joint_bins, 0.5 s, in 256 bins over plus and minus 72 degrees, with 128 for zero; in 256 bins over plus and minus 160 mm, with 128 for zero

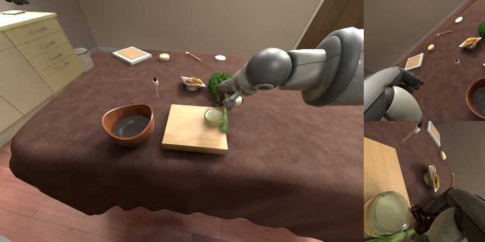R joints 128 47 -104 122 -125 66 -129, 641 -112 87, 13 -21 -97, 87 50 0, 14, tips 12 21 104, 17 47 106, 3 47 106, -11 54 102, -24 52 92. L joints 151 73 -71 122 98 -104 50, 504 284 359, 0 0 -100, -100 0 0, 81, tips 13 10 103, 18 -89 104, 3 -90 105, -11 -90 102, -24 -88 86. Torso joints 154. Camera 286 6 384, 67 5 -74, 8 -100 0

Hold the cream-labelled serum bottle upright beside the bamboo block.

128 128 128 128 128 128 128 0 129 128 128 128 128 128 128 128 128 128 127 128 128 129 128 128 128 128 128 128 128 128 255 128 128 128 128 128 128 128 128 128 128 128 128 128 128 128 128
